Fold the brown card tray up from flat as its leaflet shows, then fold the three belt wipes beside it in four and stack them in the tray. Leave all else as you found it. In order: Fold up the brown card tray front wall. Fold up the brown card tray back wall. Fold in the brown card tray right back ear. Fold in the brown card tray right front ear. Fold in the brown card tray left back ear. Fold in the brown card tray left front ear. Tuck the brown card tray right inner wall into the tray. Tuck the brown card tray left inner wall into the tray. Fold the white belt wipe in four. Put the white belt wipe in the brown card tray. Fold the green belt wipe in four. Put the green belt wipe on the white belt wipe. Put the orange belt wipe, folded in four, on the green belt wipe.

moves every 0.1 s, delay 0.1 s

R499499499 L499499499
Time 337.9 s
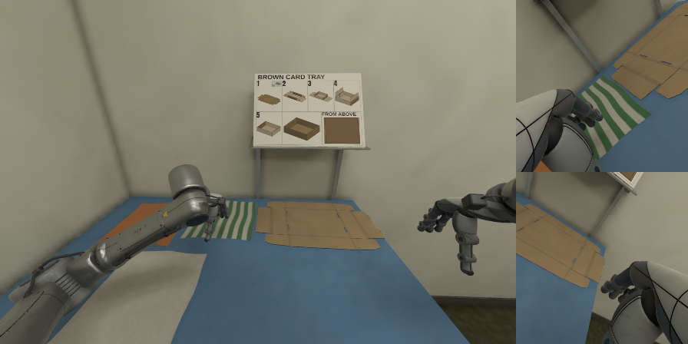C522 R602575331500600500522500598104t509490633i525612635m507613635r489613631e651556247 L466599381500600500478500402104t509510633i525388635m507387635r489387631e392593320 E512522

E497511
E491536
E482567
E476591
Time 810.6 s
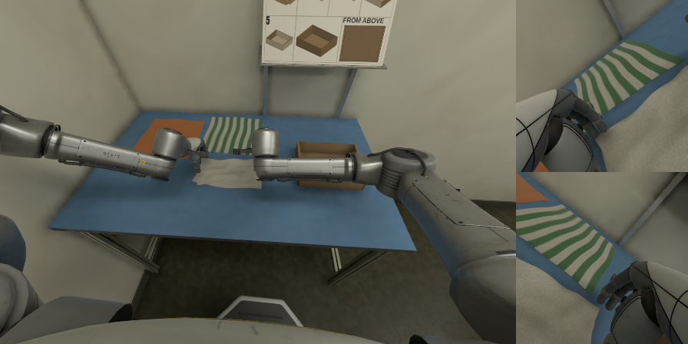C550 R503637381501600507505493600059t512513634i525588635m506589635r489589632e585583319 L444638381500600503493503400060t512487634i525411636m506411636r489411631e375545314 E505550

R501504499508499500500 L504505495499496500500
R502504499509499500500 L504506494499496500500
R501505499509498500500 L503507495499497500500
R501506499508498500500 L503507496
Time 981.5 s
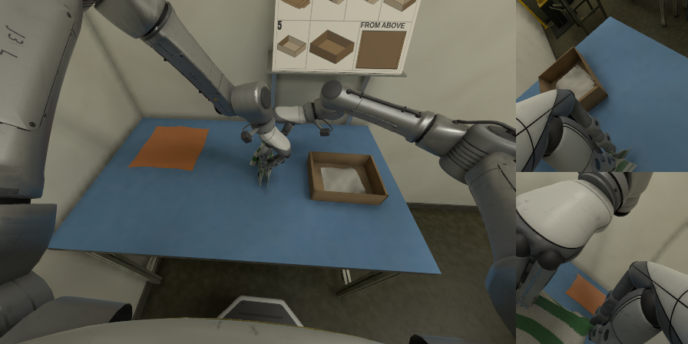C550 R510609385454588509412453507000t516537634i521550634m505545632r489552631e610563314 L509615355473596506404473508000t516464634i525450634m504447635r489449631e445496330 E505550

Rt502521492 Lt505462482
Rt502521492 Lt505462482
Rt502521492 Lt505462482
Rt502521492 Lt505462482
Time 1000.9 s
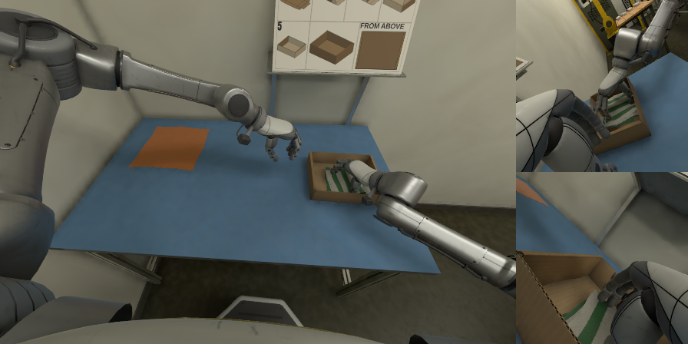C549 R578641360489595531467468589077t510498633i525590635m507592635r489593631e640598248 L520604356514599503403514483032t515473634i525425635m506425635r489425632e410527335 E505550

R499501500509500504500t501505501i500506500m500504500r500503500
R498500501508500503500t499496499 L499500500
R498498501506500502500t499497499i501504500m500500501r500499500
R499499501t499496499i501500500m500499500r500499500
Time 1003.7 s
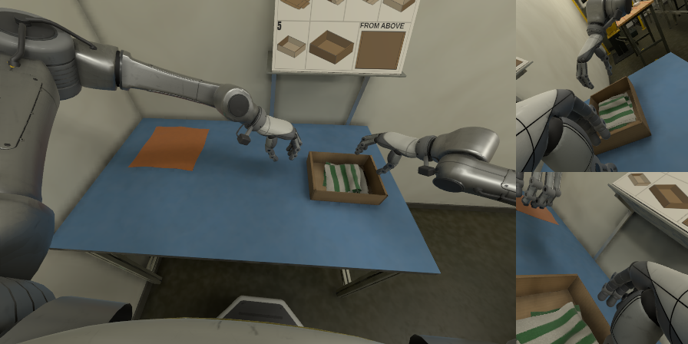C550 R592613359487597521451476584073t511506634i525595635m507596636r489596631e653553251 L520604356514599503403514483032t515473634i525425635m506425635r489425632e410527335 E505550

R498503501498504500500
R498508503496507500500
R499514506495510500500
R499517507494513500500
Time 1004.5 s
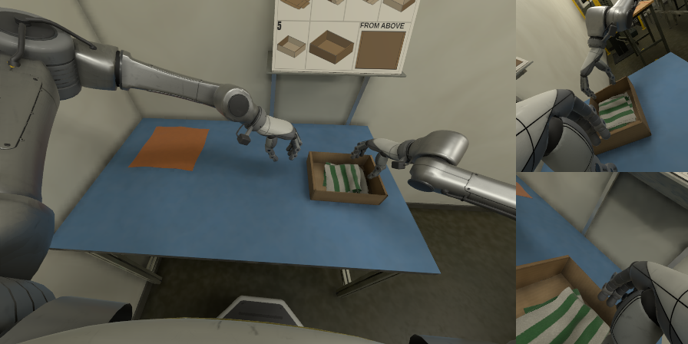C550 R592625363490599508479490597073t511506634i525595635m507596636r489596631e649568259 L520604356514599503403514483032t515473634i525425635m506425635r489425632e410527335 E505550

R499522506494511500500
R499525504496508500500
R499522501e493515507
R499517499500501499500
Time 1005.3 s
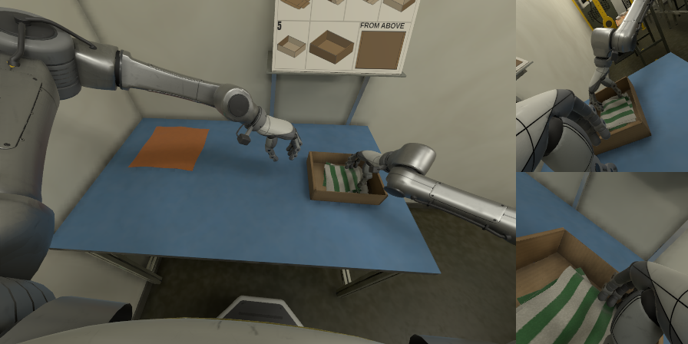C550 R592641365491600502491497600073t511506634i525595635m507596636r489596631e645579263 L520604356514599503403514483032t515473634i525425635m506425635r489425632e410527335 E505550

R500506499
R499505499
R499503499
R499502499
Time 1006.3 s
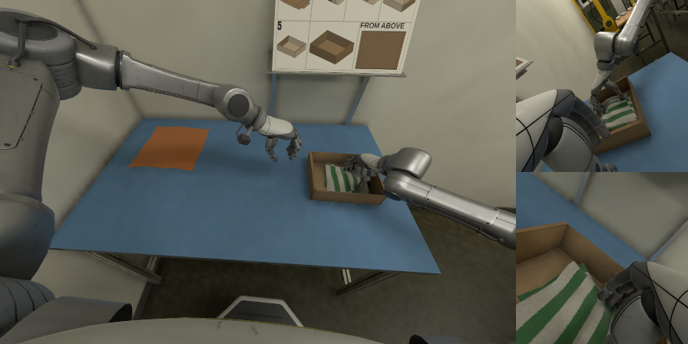C550 R592643365491600503491496600073t511506634i525596635m507596635r489596631e644581263 L520604356514599503403514483032t515473634i525425635m506425635r489425632e410527335 E505550

R499503499
hold
R500502499
hold
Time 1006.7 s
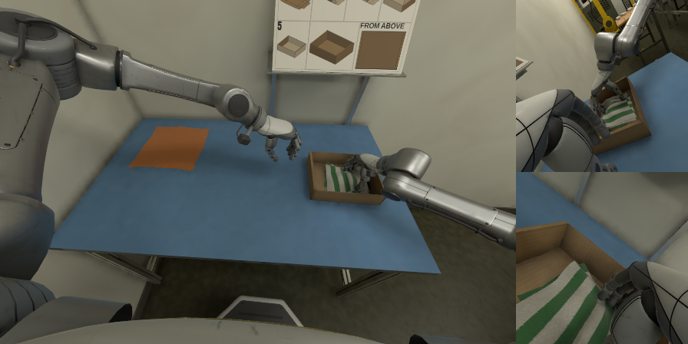C550 R592644366491600503491497600073t511506634i525596635m506596635r489596631e644581263 L520604356514599503403514483032t515473634i525425635m506425635r489425632e410527335 E505550

hold
Rm500499500
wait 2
R500496499 L492501505500497500500t500503500i500497500m500498500r500497500
R500490499 L483504512500493500500t499506500i500494501m500494501r500494500
R499482499 L474506518500490501500t498509500i500491501m500491501r500491500
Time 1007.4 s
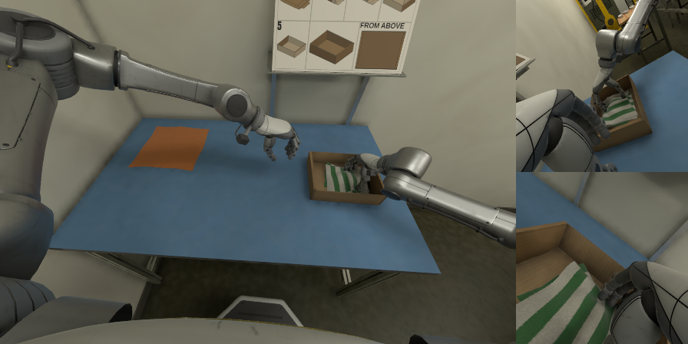C550 R592642365491600502491497600073t511506634i525596635m506595635r489596631e644580263 L516605358514599503403514478037t514476634i525422635m506422635r489422632e408526334 E505550

R497474499 L468508522499487501500t498509500i500491500m500491500r500491500e487492493
R492466500m500501500 L466509524499486500500e491486493
R485462502 L466509525500486501500e495483494
R476465505t500501500 L465509526500486501500i500499500e497487495
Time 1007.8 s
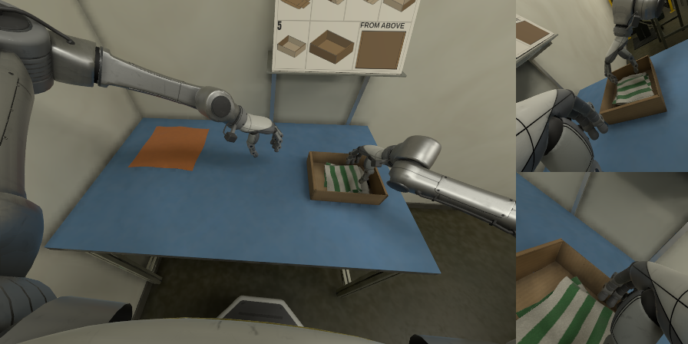C550 R589629366491600503491496600074t511506634i525596635m506596635r489596631e646574265 L503609369512599504410513459055t513484634i525414635m506413635r489413632e404520331 E505550

R468472507500501500500 L465509526500486501500
R461482510500503499500 L465509526500486501500
R457491512500506499500 L465509525500486501500
R455498512500507499500e472519537 L466509525500486501500
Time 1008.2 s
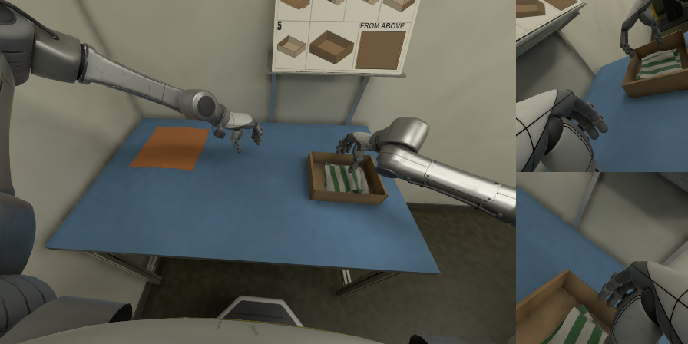C550 R574621370492600503496497600073t511506634i525596635m506596635r489596631e639577277 L488614381510599505420511441056t513485634i525413635m506413635r489413632e401517328 E505550

R456500512501506498500e469518537 L467508525500486501500
R457501512501506498500e466518536 L467509524500486501500
R457502512501507498500e464517535 L467509525500486501500
R457501512501507498500 L466509525500486501500
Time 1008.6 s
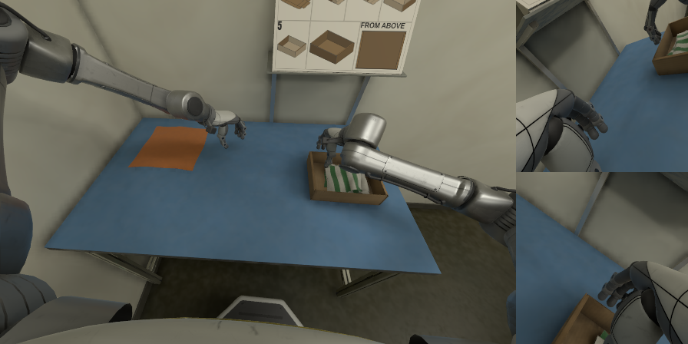C550 R556622376495600504506496600073t511506634i525596635m506596635r489596631e626584292 L474617392508599506434510426056t513485634i525413635m506413635r489413632e400517328 E505550

R457501513501506499500 L466509525500486502500
R456501513501506499500 L467508525500486502500
R457502512500507498500 L468508525500486501500
R457502512501507498500e455504527 L467509525500486501500
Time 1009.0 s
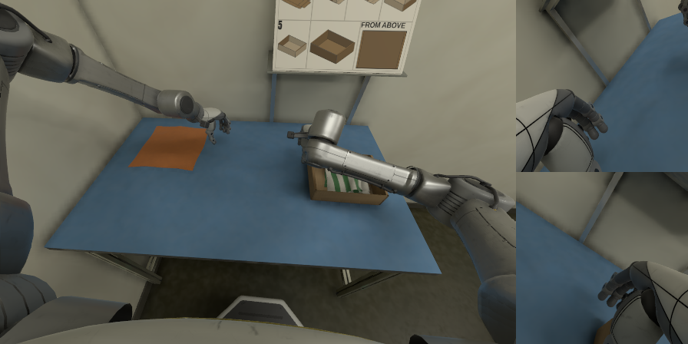C550 R537623382497600505516496599073t511506634i525596635m506596635r489596631e608589305 L459621404505600507451508413056t513485634i525413635m506413635r489413632e400518328 E505550

R457502512501506499500e455501525 L468509523500486501500
R457501512501506499500 L475506518500489501500
R458501512501507498500 L484504512500493501500
R458501512501507498500 L492501506500496501500
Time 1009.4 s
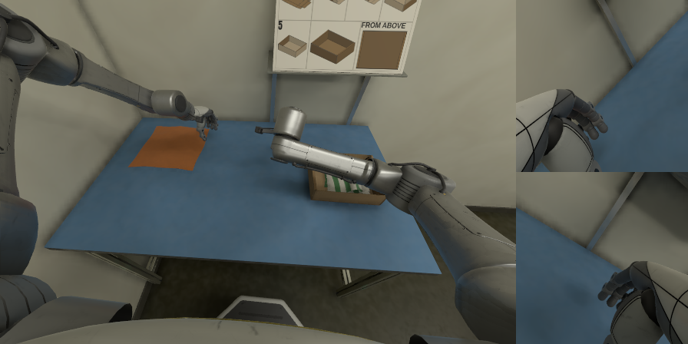C550 R519624388500600506526494596073t511506634i525596635m506596635r489596631e588590315 L448625412503600506465507406056t513485634i525413635m506413635r489413632e402520329 E505550

R460501512501506499500
R468500509501505499500e462494511
R479500505501503499500 L502499498
R490500502
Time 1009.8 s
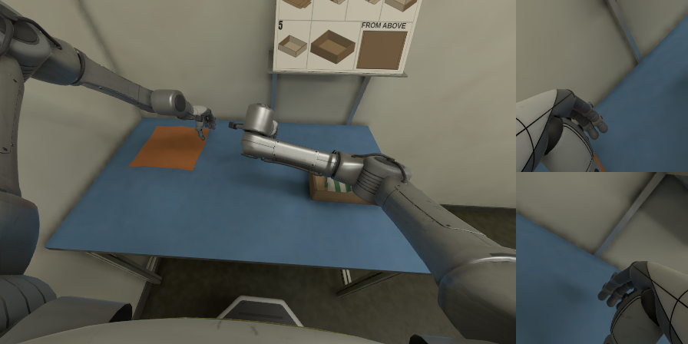C550 R505625392503600506533494594073t511506634i525596635m506596635r489596631e572588320 L448625413503600506467507406056t513485634i525413635m506413635r489413632e403520330 E505550

R498499500501501501500
hold
R501499499
hold
hold
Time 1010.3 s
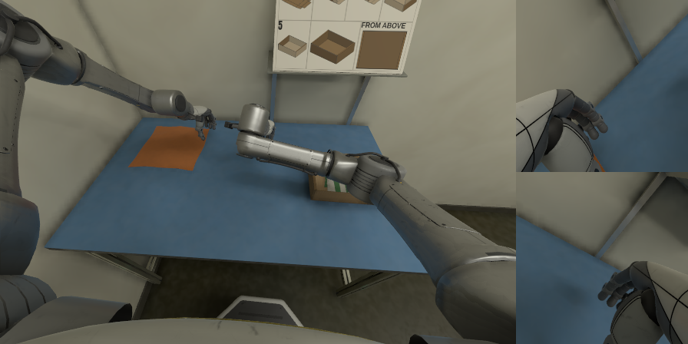C550 R504625393502600507534493594073t511506634i525596635m506596635r489596631e571588320 L447625413503600506467507406056t513485634i525413635m506413635r489413632e403520330 E505550

R502499499 L502498498
L503498498
hold
hold
hold
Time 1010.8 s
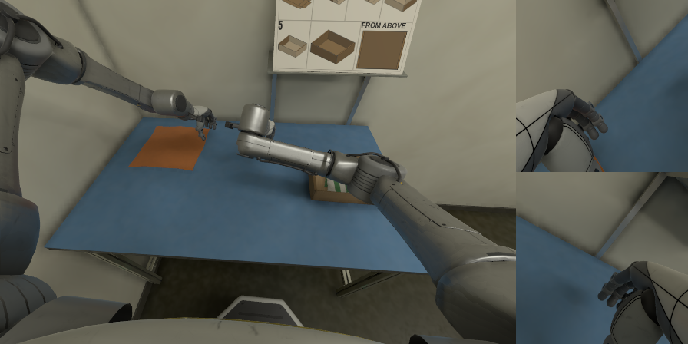C550 R504625393502600507534493594073t511506634i525596635m506596635r489596631e571588320 L448625413503600506467507406056t513485634i525413635m506413635r489413632e403519330 E505550

B501503505
B504512518
B507523536
B509532551
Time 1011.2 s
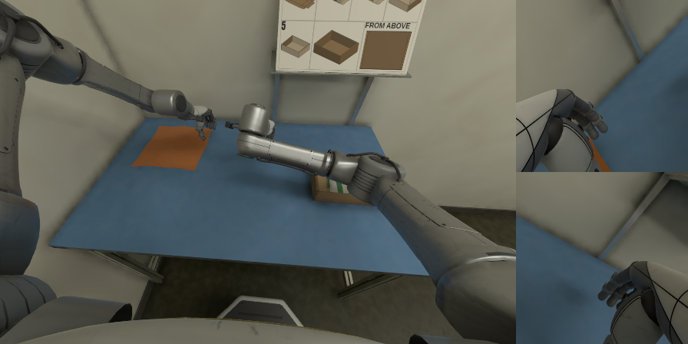C550 R503625393501600507534493594073t511506634i525596635m506596635r489596631e565589322 L447624413502600507467507406056t513485634i525413635m506413635r489413632e398519329 E505550

B510537559
B511538560
B510534553
R504498497 B507525539
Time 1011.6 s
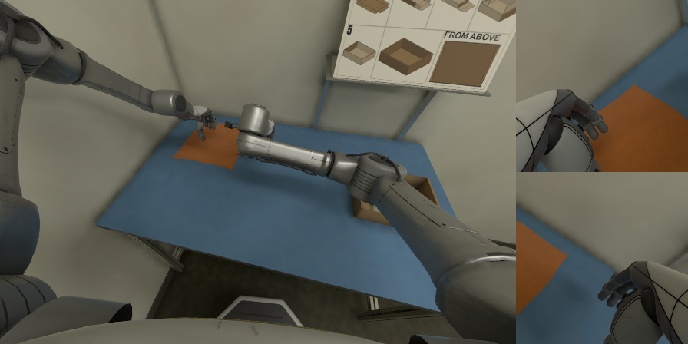C550 R504625393503600506534493594073t511506634i525596635m506596635r489596631e569588321 L448626412503600506467507406056t513485634i525413635m506413635r489413632e401519328 E505550

B504513520
hold
hold
hold
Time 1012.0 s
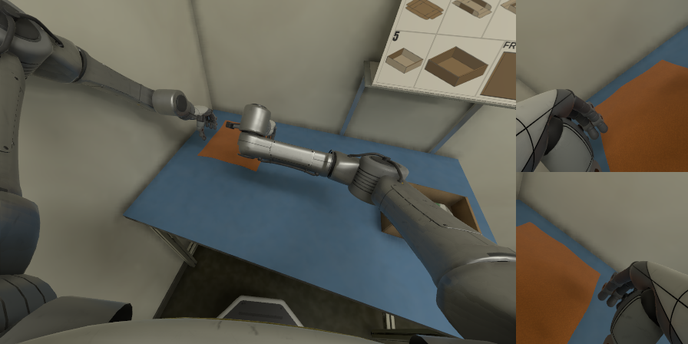C550 R505625393502600507534493594073t511506634i525596635m506596635r489596631e572589319 L449625413503600506467507406056t513485634i525413635m506413635r489413632e405519330 E505550

hold
hold
hold
hold
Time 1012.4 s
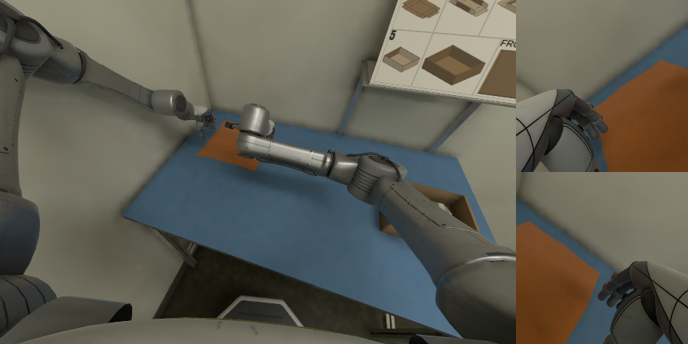C550 R504625393502600506534493594073t511506634i525596635m506596635r489596631e571588320 L448625413503600506467507406056t513485634i525413635m506413635r489413632e404520330 E505550

hold
hold
R501503505t500501500i500499500m500499500 L501503505
R501508512499500500500t501504500i500495500m500496500r500496500 L501508512499500500500
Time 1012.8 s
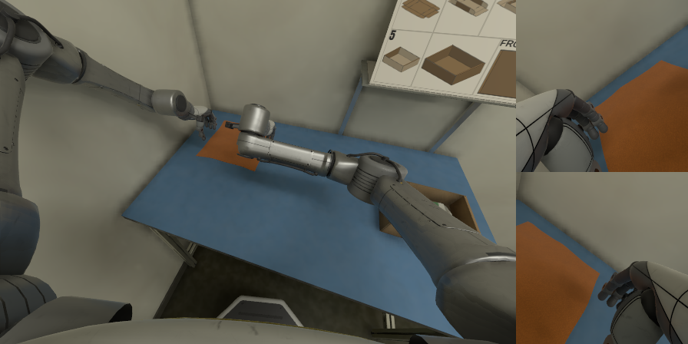C550 R504625393502600507534493594073t511506634i525596635m506596635r489596631e570589320 L448625413503600506467507406056t513485634i525413635m506413635r489413632e403521330 E505550

R501512519t501505500m500495500r500495500 L502513519498500501500
R502515524499500501500t501505500i500495500m500495500r500495500 L503515524498500501500e512532511
R503517525499500501500t501505500i500495500m500495500r500495500 L503516525499500501500e515536512
R503517524499500501500t500504500i500498500m500499500r500496500 L503517524499500501500
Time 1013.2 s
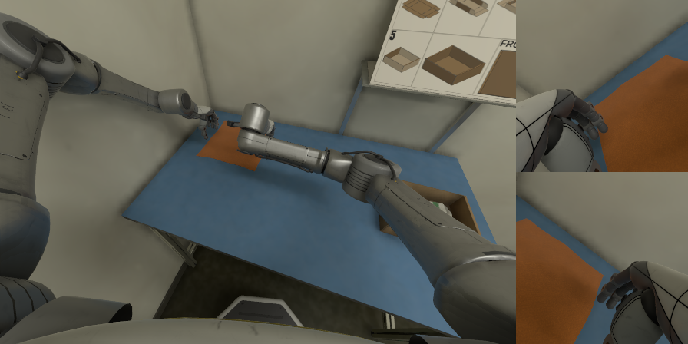C550 R505631402502600504534496594062t512512634i525590635m506590635r489591631e565587321 L449631422502600503466503406056t513485634i525413635m506413635r489413632e407533334 E505550

R503519522t501515499i499492500m500496500r500497500 L502520522500500501500
R502521519t500501500i500498500m500498500 L502522518
R502519513t500508499i500494499m500496499 L501518513
R502513507t499494500i500502500m501500500 L501513508
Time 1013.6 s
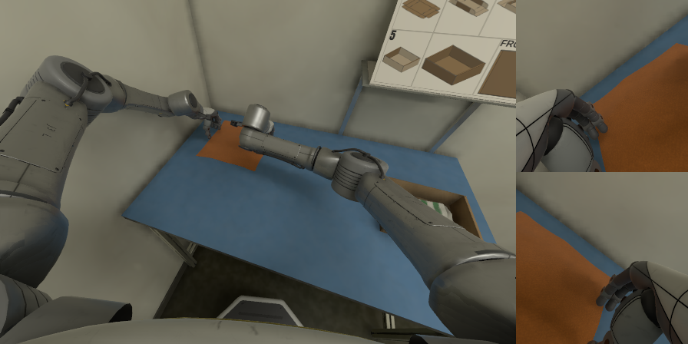C550 R505640411501600502534497594050t514520634i525584635m506587635r489587631e558587321 L449641431501600501466502406056t513485634i525413635m506413635r489413632e413548336 E505550

R502506502i500503500
L502500499
R501499498
R501499498500500500500 L501499498
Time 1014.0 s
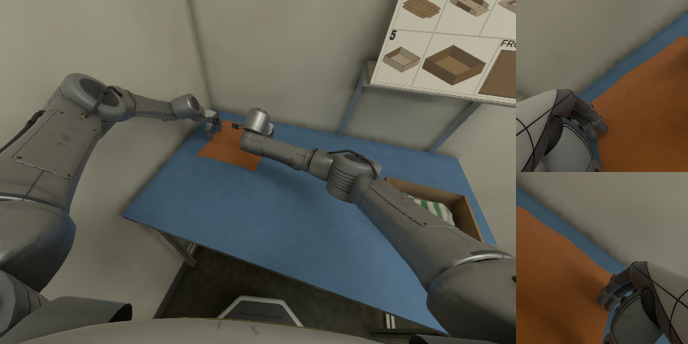C550 R505643413501600503534497594055t513516634i525587635m507587635r489587631e557588320 L449643433501600502466502406056t513485634i525413635m506413635r489413632e413551337 E505550

R501500499
R500503499 L500502498
R500506499 L500505498
R501506498 L501506498
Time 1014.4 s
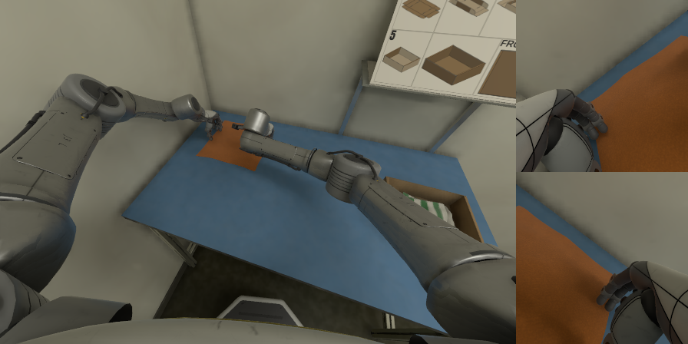C550 R505644413501600503534497594055t513515634i525587635m507587635r489587631e556589320 L449644433501600502466503406056t513485634i525413635m506413635r489413632e413552337 E505550

R501505498 L501505498
R500504498 L501503499
R500502499 L501501499
R501502499 L501501498
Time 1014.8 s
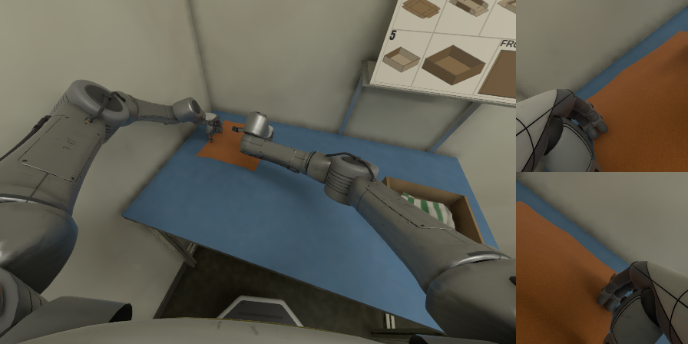C550 R505647413501600503534497594055t513515633i525587635m507587635r489587631e556589320 L449647433501600502466503406056t513485634i525413635m506413635r489413632e414555337 E505550

R501503499t500499501 L500502498
hold
hold
hold
R501503499500500500500t500503500i500497500m500496500r500496500 L501502500500500500500t501496500i500504500m500503500r500504500
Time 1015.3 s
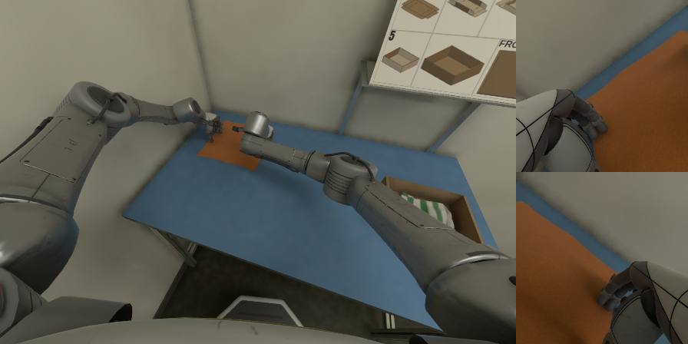C550 R505647414501600502534497594055t513515634i525587635m507587635r489587631e555589321 L449647434501600502466502406055t513485634i525413635m506413635r489413632e414555337 E505550

R501503500t501505500i500495500m500495500r500495500 L501502500499500500500t501495500i500505500m500505500r500505500
R501503501m500495500r500495500 L502502500i500505500r500505500
R502503502i500495500m500495500r500495500 L502502501t500499500i500505500m500505500r500505500
R502503502t500501500i500496500m500495500r500495500 L502502502i500505500m500505500r500506500
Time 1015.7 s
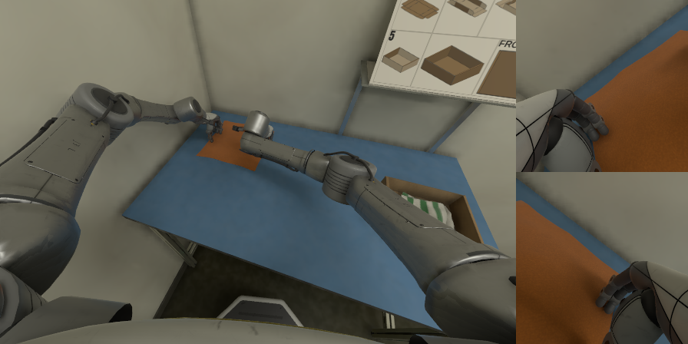C550 R505647414501600502533498594050t513514634i525581635m507581635r489581631e554589321 L449647434501600501466501406051t513486634i525419635m506418635r489419632e416556338 E505550

R502503502i500496500m500495500r500495500 L502502502t500499500i500505500m500505500r500506500
R502503502t500502500i500496500m500495500r500495500 L502502501t500498500i500505500m500505500r500506500
R502503502t500502500i500496500m500495500r500495500 L501502501501500500500t500498500i500505500m500505500r500506500
R503503502i500496500m500495500r500495500 L501502501i500505500m500505500r500506500
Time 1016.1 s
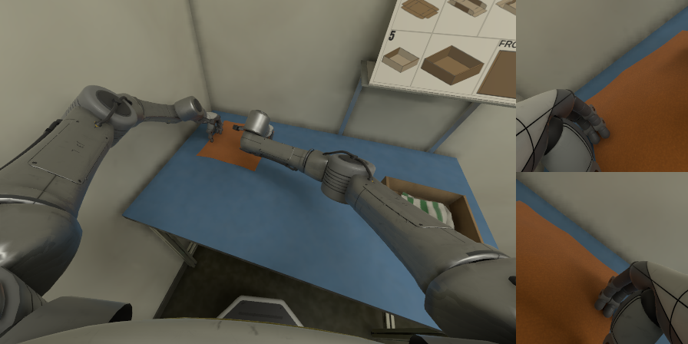C550 R505647415501600502533498594048t512510634i525576635m507574635r489575631e554588321 L450647436501600501467502406049t512489634i525425635m506423635r489427632e417557338 E505550

R503503502t501503500i500496500m500495500r500495500 L502502501i500505500m500505500r500506500
R503503502i500496500m500495500r500495500 L502502501i500505500m500505500r500506500
R503503502t501504500i500496500m500495500r500495500 L502502501t501497500i500505500m500505500r500506500
Ri500496500m500495500r500495500 L502502501i500506500m500505500r500506500
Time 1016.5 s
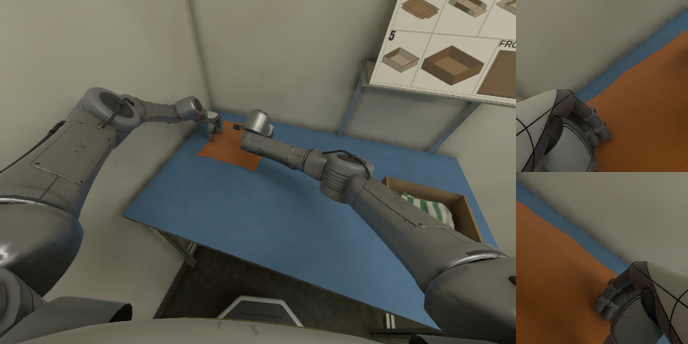C550 R506647417501600502534498594047t511507634i525571635m507569635r489568631e553588321 L450647437501600502467502406045t512490634i525430636m506428635r489435632e418559338 E505550

R503503501502500500500t501504500i500496500m500495500r500495500 Li500506500m500505500r500506500
R503503502i500496500m500494500r500495500 L501502500i500506500m500505500r500506500
Rt501504500i500496500m500494500r500494500 L501503500501501500500i500507500m500506500r500506499
R503503501i500496500m500494499r500494500 L502503500i500508499m500506500r500506499
